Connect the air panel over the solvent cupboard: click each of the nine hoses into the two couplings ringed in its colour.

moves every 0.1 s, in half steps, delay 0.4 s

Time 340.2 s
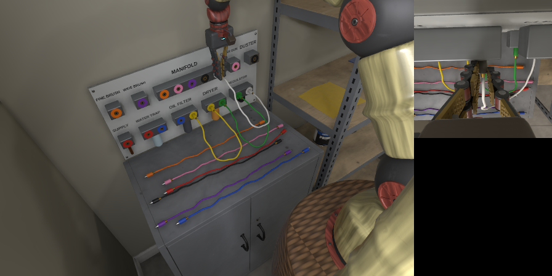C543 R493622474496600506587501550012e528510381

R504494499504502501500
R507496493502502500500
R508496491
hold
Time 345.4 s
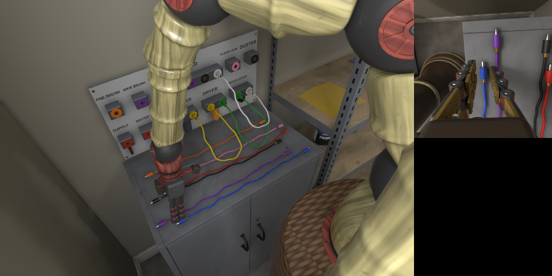C543 R446679355489599488452505587023e492516339

R521516508
R531530511
R532538513
R527540511
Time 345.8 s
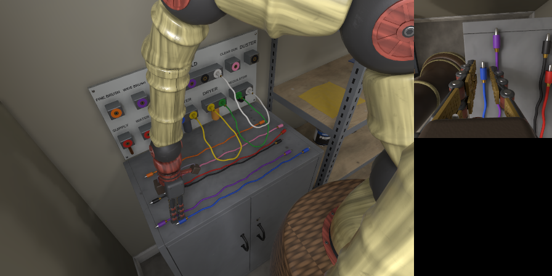C543 R446680355489599488452505587023e491516340

R515534505
R508524499
R505514497e488520510
R502506498500500502500e490512509
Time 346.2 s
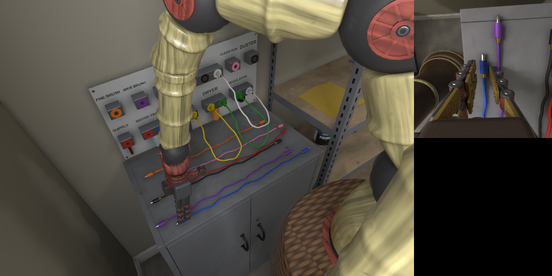C543 R452687358489599488452505587023e492522344

R502506498500500502490
R502506498500500500490
R502506498500500500490
hold
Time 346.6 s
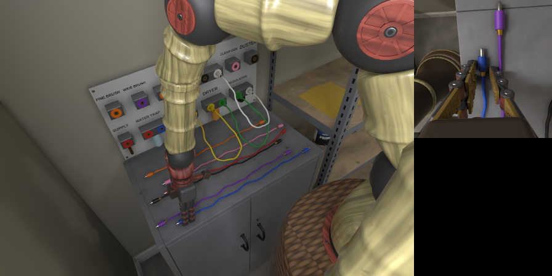C543 R453691358489599488452505587023e491525345

hold
R502506500500500502490
R499504504502500502486
hold
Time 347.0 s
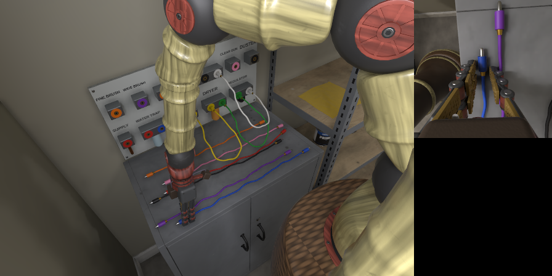C543 R453691358489599488452505587023e490525345

hold
hold
R499504504
hold
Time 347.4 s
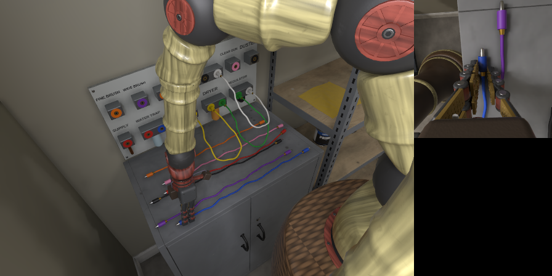C543 R453691358490599487452507588013e490525346

hold
hold
R499502504
R499496504
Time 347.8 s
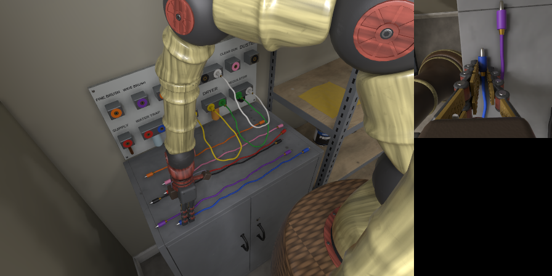C543 R453691358490599487452507588013e490525346

R497486508502500502500
R494472509502504502500
R489456518500512500500
R481446531500516500500
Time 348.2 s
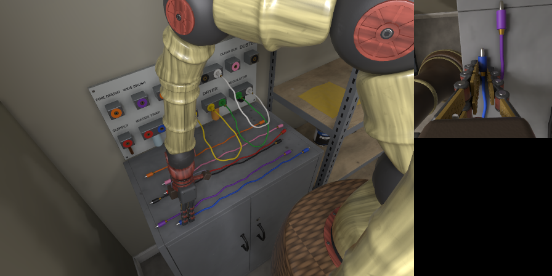C543 R453691358489599487452506588012e491525346

R465440549500522500500
R458438560500528500500
R452436571502534500500
R449434575502536500500
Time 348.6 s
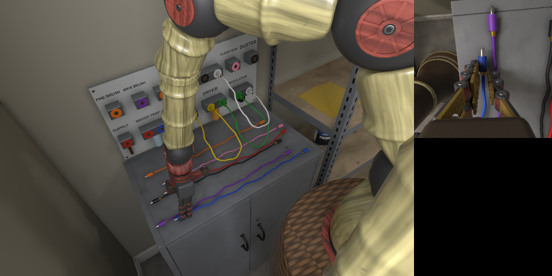C543 R450685362488599488457505590012e492519346

R449434577502536500500
R449434575502536500500
R451438573502536500500
R458442570504536501500
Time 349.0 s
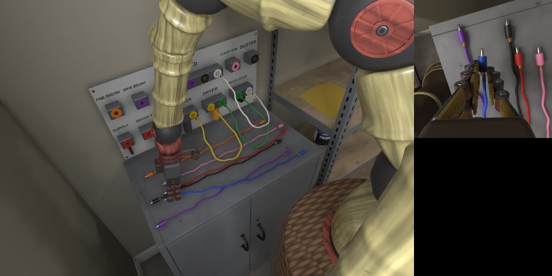C543 R441673375485599492477505597012e493513349

R471456564504536501500
R482466558502538500500
R498478548502538500500
R509488542502538500500
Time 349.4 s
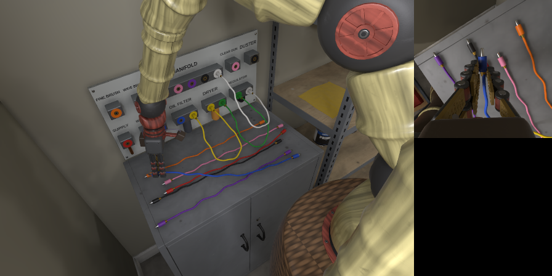C543 R430660391484599496503504600012e493510351

R520498538502538500500
R524502536502540498500
R525504535502540498500
R525502535502538498500
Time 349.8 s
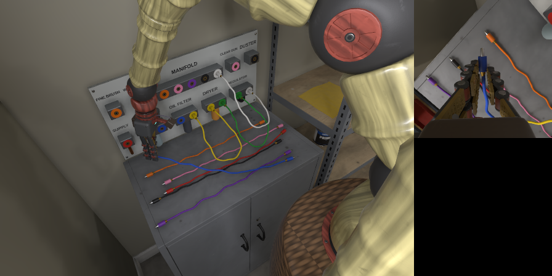C543 R426655402484599501527503596012e494510353

R527504535502538498500
R527504535502540498500
R523504534502538500500
R518502536502536500500
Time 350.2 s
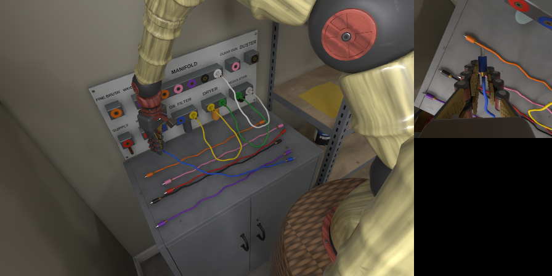C543 R431655411486599507556502583012e495511356

R513504541502530498500
R507504542502524498500
R498504538502516500500
R492502533502510500500
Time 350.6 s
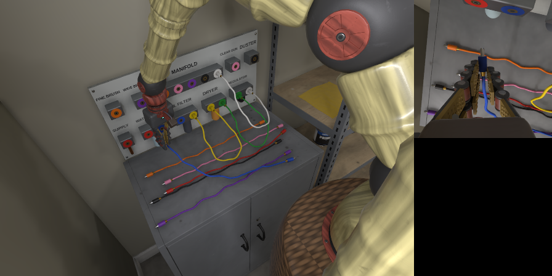C543 R435657419489599511577501564012e496513359

R494500525
R495498515500502500500
R499496506
hold
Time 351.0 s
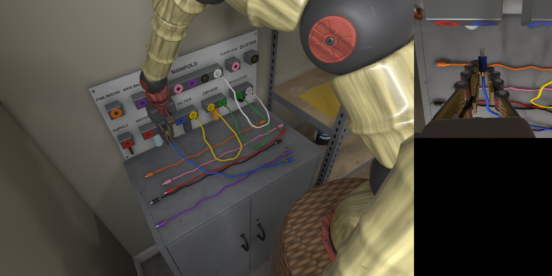C543 R436659427491599513585500552012e495516362

hold
R499496504
R494496509
R491498517
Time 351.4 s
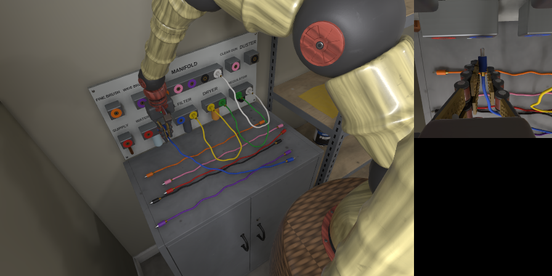C543 R434659431492599514587500550012e494519364

R491496519
R491496519502500502500
R493494517
R491490519504500503500
